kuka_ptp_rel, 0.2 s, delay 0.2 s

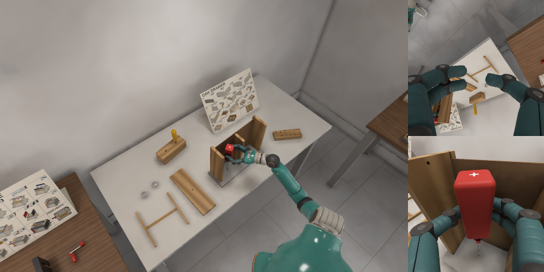R joints 23 31 25 114 -127 56 -106, 578 -374 208, 94 25 -25, 26 -97 1, 35, tips 0 -26 144, 12 26 147, -12 26 146. L joints 149 107 -113 116 -65 78 70, 421 332 337, 27 -23 -93, 81 57 10, 26, tips 0 22 130, 12 -21 130, -12 -21 131. Torso joints 451. Base. Camera 199 313 1403, 38 -47 -80, -79 -61 -2

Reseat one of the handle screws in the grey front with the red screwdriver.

R: GRIP(19.7)
L: GRIP(25.4)
